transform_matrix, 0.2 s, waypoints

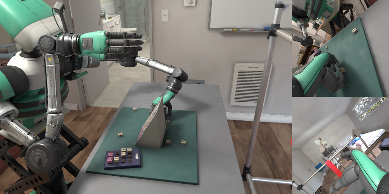R 498 8 440, 55 83 -13, 84 -53 15, 96, tips 15 -12 123, 21 106 124, 4 106 125, -13 107 122, -28 104 102. L 501 270 16, 16 -18 -97, 74 68 0, 12, tips 18 -28 106, 18 -66 108, 6 -43 74, -10 -40 66, -21 -39 60. Camera 837 -592 575, -39 81 -43, 91 42 -4
right matrix: -0.060 0.836 0.546 0.498 0.193 -0.527 0.828 0.008 0.979 0.154 -0.130 0.440; gripper: 0.096; thumb: 0.015 -0.012 0.123; index: 0.021 0.106 0.124; middle: 0.004 0.106 0.125; ring: -0.013 0.107 0.122; little: -0.028 0.104 0.102
left matrix: -0.655 0.738 0.165 0.501 0.716 0.675 -0.175 0.270 -0.240 0.003 -0.971 0.016; gripper: 0.012; thumb: 0.018 -0.028 0.106; index: 0.018 -0.066 0.108; middle: 0.006 -0.043 0.074; ring: -0.010 -0.040 0.066; little: -0.021 -0.039 0.060

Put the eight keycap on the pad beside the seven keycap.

left matrix: -0.655 0.737 0.165 0.501 0.716 0.675 -0.175 0.270 -0.240 0.003 -0.971 0.016; gripper: 0.004; thumb: 0.018 -0.033 0.106; index: 0.019 -0.061 0.108; middle: 0.006 -0.044 0.073; little: -0.021 -0.039 0.059
